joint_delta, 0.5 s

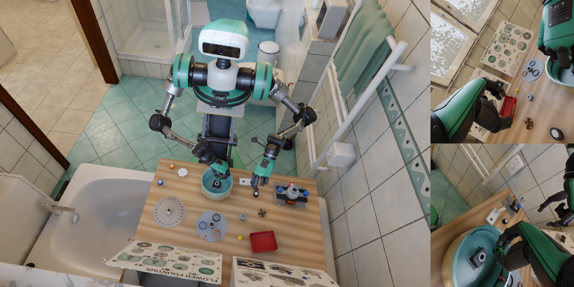R joints 46 22 -53 100 63 -72 -46, 444 54 110, 24 3 -97, -14 99 0, 14, tips 15 31 124, 24 60 125, 6 60 125, -10 41 57, -21 41 52. L joints 21 58 -16 125 45 -62 5, 505 240 204, 32 12 -94, -82 53 -21, 46, tips 15 -16 124, 23 -77 126, 6 -77 126, -10 -40 66, -21 -39 60. Torso joints 297. Base. Camera 1046 75 1220, -59 -6 -81, -14 99 3

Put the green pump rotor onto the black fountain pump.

R464521497492467542509487t501513495i499493498m500494498r500500500l500500500 L501500499500499499501501t500501500r500500499l500500500
